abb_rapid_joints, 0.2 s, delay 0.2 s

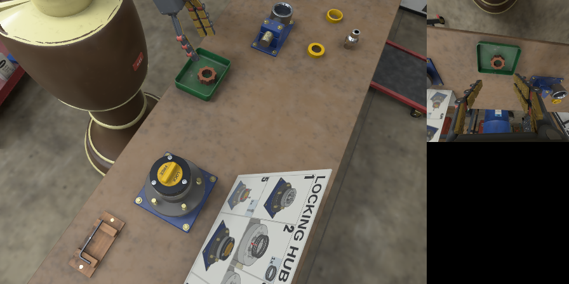R joints -2 -25 52 126 -3 3 3, 414 10 150, 41 1 -91, -2 100 0, 79. Torso joints 258. Camera 629 -487 726, -13 38 -91, 94 35 1
MoveAbsJ [-1.5,-25.4,52.1,125.9,-3.2,3.2,3.3], vmax, fine, tool0;
g_MoveTo 79.1;
Set_torso [258.0];

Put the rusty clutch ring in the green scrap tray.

MoveAbsJ [-1.3,-30.8,48.0,125.8,0.2,13.6,-0.4], vmax, fine, tool0;
g_MoveTo 132.0;
Set_torso [259.1];
